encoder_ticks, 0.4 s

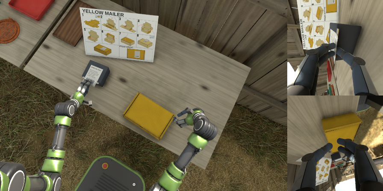R joints 4 20 88 24 -78 -167, 615 -143 1018, -16 50 -85, -98 3 21, 11, tips 0 -15 146, 12 13 147, -12 14 146. L joints 26 -12 99 12 -54 -22, 546 381 932, 95 14 -26, -26 -4 -96, 0, tips 0 8 146, 12 -7 147, -12 -7 147. Torso joints 749. Base. Camera 347 -94 2179, 23 13 -96, 51 -86 0
2091,2276,3054,2321,1162,152,11,0,-15,146,12,13,147,-12,14,146,2343,1913,3172,2186,1434,1800,0,0,8,146,12,-7,147,-12,-7,147,749,0,0,2048

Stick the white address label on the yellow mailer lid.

2090,2275,3053,2320,1163,153,12,0,-15,146,12,14,147,-12,14,147,2350,1889,3300,2177,1331,1817,0,0,-2,140,12,3,143,-12,0,143,749,0,0,2048
